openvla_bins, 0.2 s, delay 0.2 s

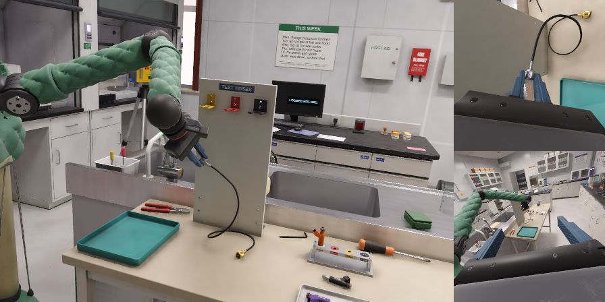R -945 -257 844, 99 13 7, 4 22 -97, 110. L -76 24 1088, 40 59 70, -55 76 -33, 19. Camera 559, 7 -97 -25

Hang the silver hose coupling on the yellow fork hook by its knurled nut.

127 128 128 128 128 128 255 127 112 123 146 144 146 0
